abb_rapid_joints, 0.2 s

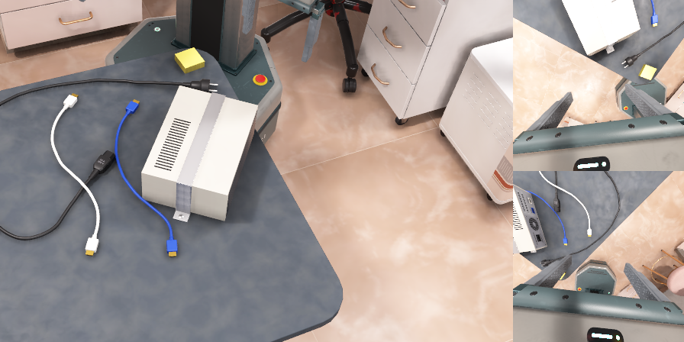R joints 114 6 -93 72 113 -97 67, 623 49 269, 0 0 -100, 0 -100 0, 128. L joints 138 76 -120 120 107 -100 42, 439 455 194, 0 0 -100, 0 -100 0, 128. Torso joints 568. Camera 1508 901 1254, -56 -23 -79, -50 86 10
T_ROB_R: MoveAbsJ [114.1,5.7,-92.8,72.3,112.9,-96.8,67.5], vmax, fine, tool0;
T_ROB_R: g_MoveTo 128.0;
T_ROB_L: MoveAbsJ [138.2,76.4,-119.9,119.5,107.5,-99.8,41.8], vmax, fine, tool0;
T_ROB_L: g_MoveTo 128.0;
Set_torso [567.8];

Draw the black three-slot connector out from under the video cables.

T_ROB_R: MoveAbsJ [114.1,5.6,-92.8,72.1,112.9,-96.8,67.4], vmax, fine, tool0;
T_ROB_L: MoveAbsJ [138.2,76.5,-119.9,119.5,107.5,-99.8,41.7], vmax, fine, tool0;
T_ROB_L: g_MoveTo 88.0;
